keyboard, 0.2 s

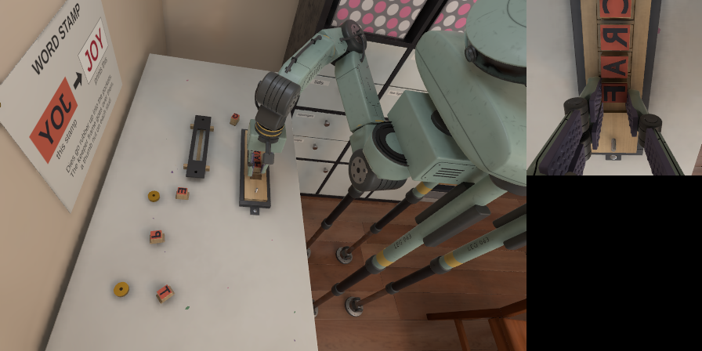R 97 609 466, -1 100 1, 100 1 3, 23. Base. Camera 658, 15 80 58, 98 -18 0

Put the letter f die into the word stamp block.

> f2 x11
